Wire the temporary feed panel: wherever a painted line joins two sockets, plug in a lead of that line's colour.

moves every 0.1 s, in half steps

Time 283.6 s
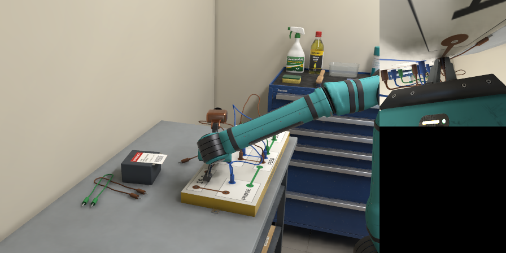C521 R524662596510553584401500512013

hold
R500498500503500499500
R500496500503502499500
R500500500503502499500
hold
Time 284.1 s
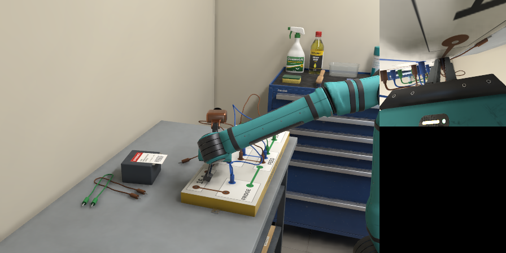C521 R524662596510554584401500511013

hold
R502496501
R502494501499500502514
hold
hold
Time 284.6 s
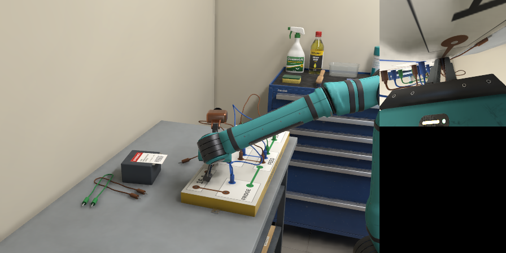C521 R524662596510554584401500512013

hold
hold
hold
hold
hold
R500494494
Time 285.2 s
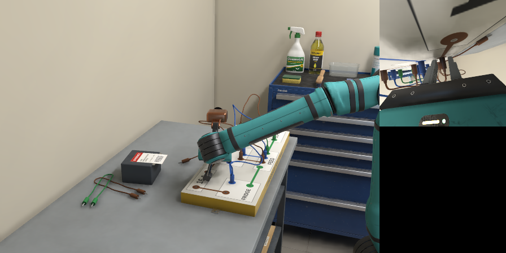C521 R524662596510554584401499512027

R501488485
R498474474
R499458466496504501500
R497436463489512503500
R499416466480522504500
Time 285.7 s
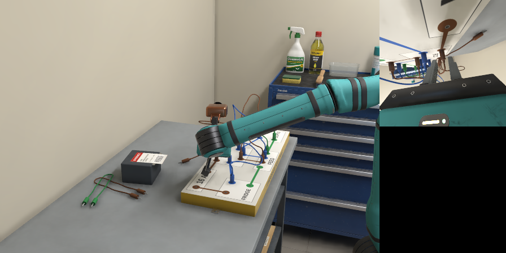C521 R523654590513557581401499516027

R500396475468532508500
R501382485460542512500
R501372492455546517500
R496372499456548519500
R489384509456550524500
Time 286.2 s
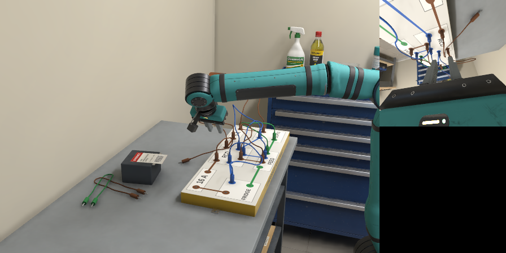C521 R523631587526578557410498543027

R475404524458550526500
R457442541459550529500
R445480553462550532500
R438524560465550535500
R440554560469550538500
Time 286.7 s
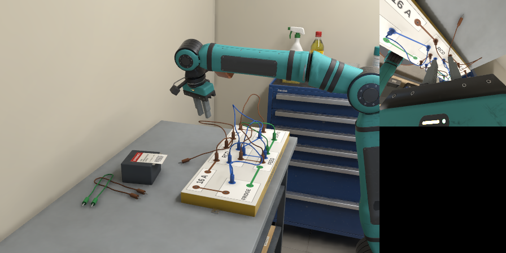C521 R512622597519596518435499576027

R444580555472550541500
R450596551475550544500
R453604548479550546500
R456606545481548546500
R460602539486542542500
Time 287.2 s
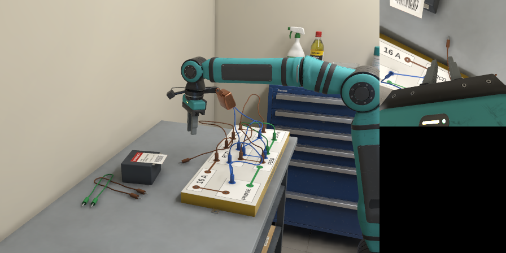C521 R501643608490599498468499595027

R466596533490536537500
R478582522496526526500
R489566513497516516500
R496546505
R500528500
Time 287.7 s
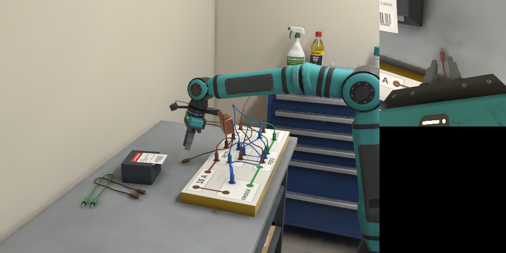C521 R496659612474597496483499599027

R501514498502500501500
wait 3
R503496499
hold
hold
R503496497
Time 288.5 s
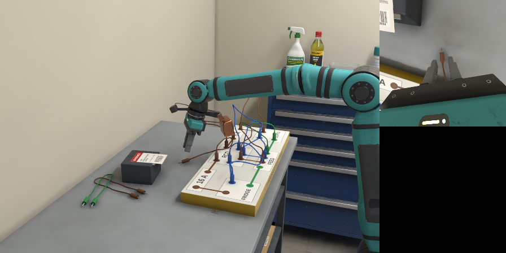C521 R496661612474597497483499599027

hold
hold
R503504497501506490500
R501512496502512480500
R500526494502518469500
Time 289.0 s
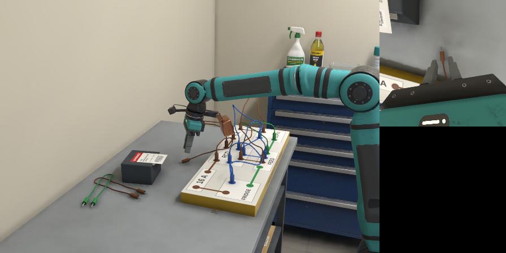C521 R496662612481598499487499599027

R502536494500520466500
R502544494500516475500
R501546496
R503536497
R503524499
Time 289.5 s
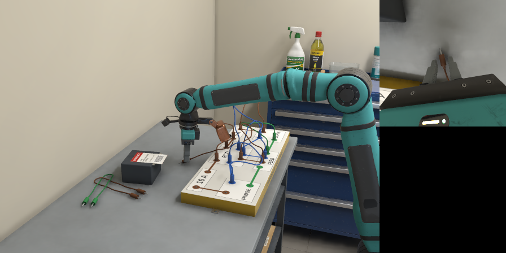C521 R496671611495600500495500600027

R503510499500500500500
hold
hold
R503496499500500500474
hold
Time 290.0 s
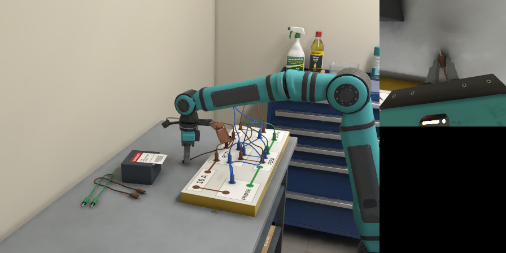C521 R496672611495600500495500600013

hold
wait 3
R502490494
R504480493
R506462487501496496500
R509442484501488490500
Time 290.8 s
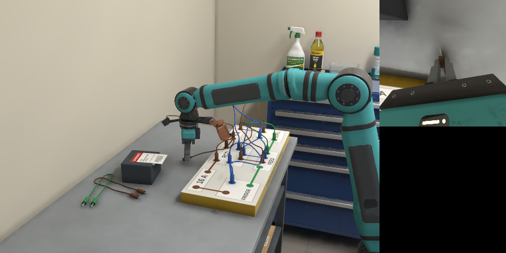C521 R497670610496600500495500600012

R512420477502476480500
R515404473506466470500
R517390468508458463500
R517384468512452458500
R518382466515448454500
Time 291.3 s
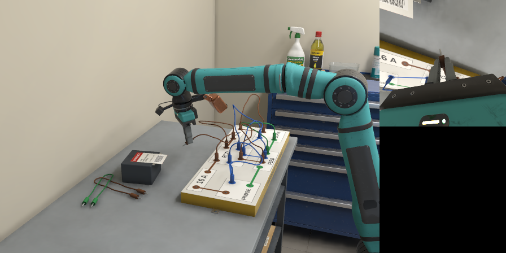C521 R500647605519598508466499594012

R518386464519448456500
R524396453523448457500
R532410441526448460500
R539432425529446461500
R544454411533446464500
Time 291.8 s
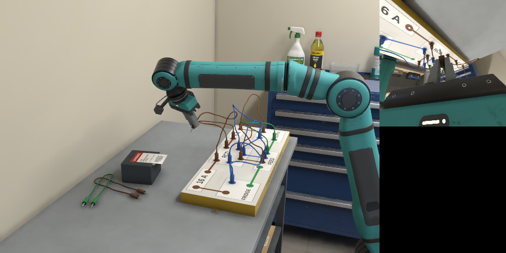C521 R506628593539584537432499574012

R546482405536446466500
R544508409537448470500
R537540424538450474500
R530564440537452478500
R520578458533458483500
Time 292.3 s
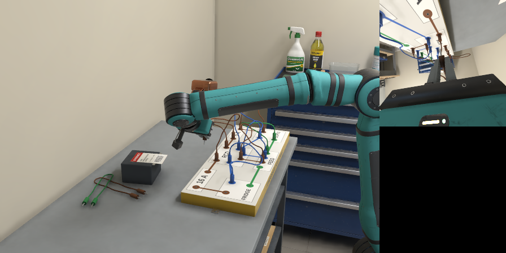C521 R514634576534560572410499543012

R514582471525468487500
R509574484515480494500
R507560492508488496500
R505542497
R503526499
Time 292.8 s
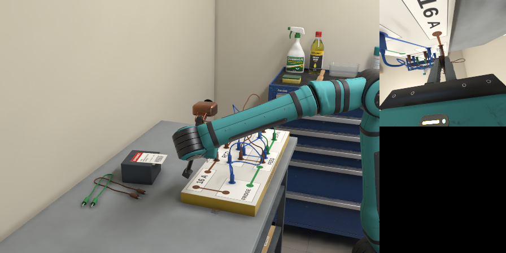C521 R515647573526551582405500531012

hold
hold
R502500501
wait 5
R500498500
hold
